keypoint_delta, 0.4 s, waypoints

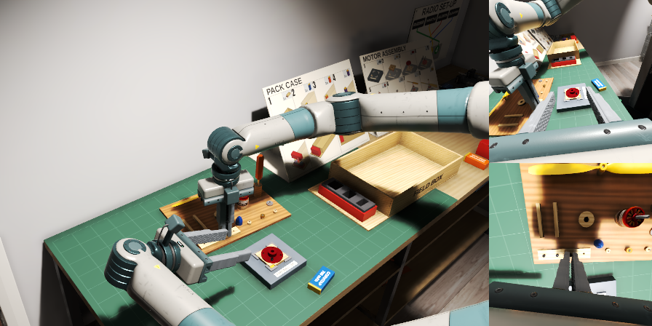R -13 803 882, 1 100 -1, 91 0 42, 5. L 7 698 724, 71 37 60, 65 0 -76, 70. Base. Camera 835, 3 56 83, 100 -5 0

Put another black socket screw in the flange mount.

R500476500504501502496501498 L500500500 B500500500
